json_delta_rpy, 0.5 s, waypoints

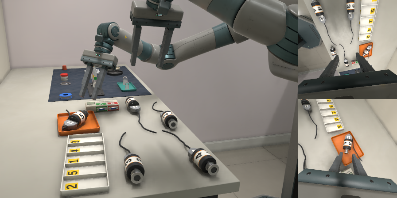R 777 -319 92, 43 32 -85, 74 -66 12, 38. L 663 -40 260, 2 -38 -92, 98 -16 8, 70. Camera 1010 756 421, -39 -87 -30, -91 40 1

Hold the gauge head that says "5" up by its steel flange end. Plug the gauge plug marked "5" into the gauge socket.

{"right": {"position": {"x": -13.0, "y": -9.5, "z": 39.7}, "rotation": {"roll": 0.1, "pitch": 0.2, "yaw": 0.1}}, "left": {"position": {"x": 0.0, "y": 0.2, "z": 0.1}}}
